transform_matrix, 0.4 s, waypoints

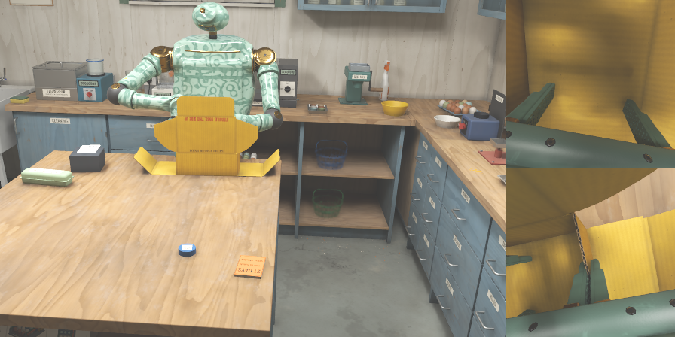R 453 -119 68, 32 1 -95, 1 -100 0, 3. L 432 14 16, -3 -17 -99, -98 18 0, 96. Base. Camera 2470 198 764, -94 0 -35, -1 100 2
right matrix: 0.948 0.014 0.317 0.453 0.012 -1.000 0.009 -0.119 0.317 -0.005 -0.948 0.068; gripper: 0.003
left matrix: -0.177 -0.984 -0.029 0.432 -0.969 0.179 -0.169 0.014 0.171 -0.001 -0.985 0.016; gripper: 0.096
base: 0.000 0.000 0.000

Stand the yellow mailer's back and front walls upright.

right matrix: 0.953 0.013 0.304 0.454 0.011 -1.000 0.009 -0.119 0.304 -0.005 -0.953 0.064; gripper: 0.005
left matrix: -0.247 -0.969 -0.005 0.414 -0.966 0.246 -0.073 0.030 0.072 -0.013 -0.997 0.064; gripper: 0.084
